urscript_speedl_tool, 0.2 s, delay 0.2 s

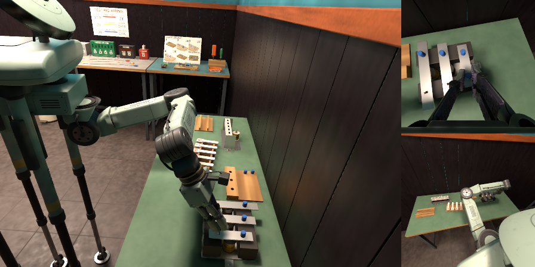R 78 498 423, 49 86 -13, -25 0 -97, 13. Base. Camera 607, 3 49 87, 100 -6 0

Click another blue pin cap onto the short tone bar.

speedl(in_tool([-0.018, 0.000, 0.029, 0.00, 0.00, 0.00]), a=5)
rq_move(255)
set_base([0.000, 0.000, 0.00])
